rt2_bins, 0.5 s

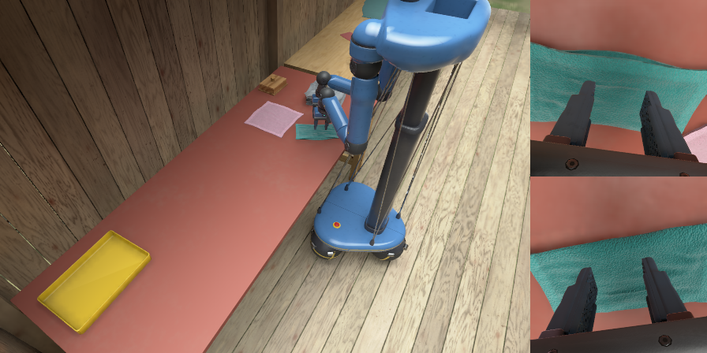R 364 -61 881, -2 10 -99, -85 -52 -3, 47. L 312 24 881, 10 -10 -99, 85 52 4, 47. Base. Camera -254 1407 2055, 39 -57 -73, -84 -54 -3

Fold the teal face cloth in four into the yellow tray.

0 128 132 92 128 135 124 119 131 130 91 130 137 124 119 128 128 128
